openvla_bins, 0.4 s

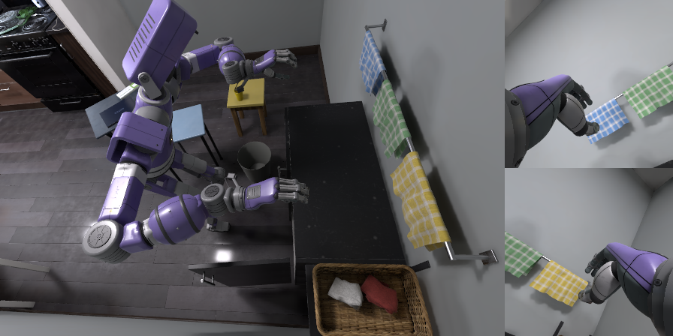R 121 71 628, 93 23 28, 36 -46 -81, 40, tips 15 19 124, 21 74 126, 4 74 126, -12 75 121. L 141 -365 897, 93 22 30, -37 47 80, 40, tips 15 -19 124, 21 -74 125, 4 -74 125, -13 -75 122. Base. Camera 1750, -15 -52 -84

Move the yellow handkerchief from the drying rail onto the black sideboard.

129 125 131 127 126 124 106 128 128 128 128 128 128 128 128 128 128 128 128 128 128 128 128 128 128 106 128 128 128 128 128 128 128 128 128 128 128 128 128 128 128
